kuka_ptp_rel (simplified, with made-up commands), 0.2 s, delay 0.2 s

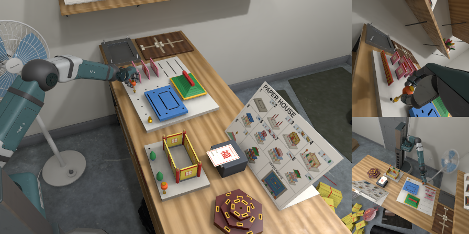R joints 53 55 73 1 0, 536 -598 99, 15 -20 -97, 59 -77 25, 19, tips 15 29 124, 24 63 125, 6 64 125. Torso joints 611. Base. Camera -499 -315 928, 62 -32 -72, -45 -89 1

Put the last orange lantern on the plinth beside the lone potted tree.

PTP_REL {A1 2.80, A2 -4.84, A3 9.28, A4 -4.28, A5 0.20}
GRIP(4.4)
SET_thumb({thumb_x -0.1, thumb_y 1.8, thumb_z -0.6})
